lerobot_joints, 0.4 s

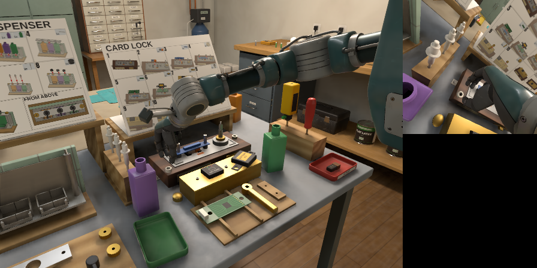R joints 73 -6 -98 72 38 -74 86, 554 220 894, -1 0 -100, 100 7 -1, 28, tips 15 25 124, 24 68 125, 6 68 126, -10 40 66, -22 40 59. Torso joints 753. Camera -84 472 1288, 78 -44 -44, -50 -87 -1
{"j1.pos": 73.2, "j2.pos": -6.1, "j3.pos": -97.8, "j4.pos": 72.4, "j5.pos": 38.2, "j6.pos": -73.7, "j7.pos": 85.9, "grip.pos": 30, "thumb_x.pos": 14.5, "thumb_y.pos": 24.9, "thumb_z.pos": 124.5, "index_x.pos": 23.6, "index_y.pos": 68.1, "index_z.pos": 125.4, "middle_x.pos": 6.1, "middle_y.pos": 68.5, "middle_z.pos": 125.5, "ring_x.pos": -9.7, "ring_y.pos": 39.9, "ring_z.pos": 66.0, "little_x.pos": -21.7, "little_y.pos": 39.6, "little_z.pos": 59.1, "t1.pos": 753.2}

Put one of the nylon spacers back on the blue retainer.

{"j1.pos": 68.7, "j2.pos": -6.8, "j3.pos": -95.3, "j4.pos": 70.4, "j5.pos": 33.3, "j6.pos": -73.5, "j7.pos": 84.2, "grip.pos": 29, "thumb_x.pos": 14.7, "thumb_y.pos": 24.9, "thumb_z.pos": 124.5, "index_x.pos": 23.6, "index_y.pos": 68.1, "index_z.pos": 125.4, "middle_x.pos": 6.1, "middle_y.pos": 68.5, "middle_z.pos": 125.5, "ring_x.pos": -9.7, "ring_y.pos": 39.8, "ring_z.pos": 66.0, "little_x.pos": -21.6, "little_y.pos": 39.6, "little_z.pos": 59.2, "t1.pos": 752.7}
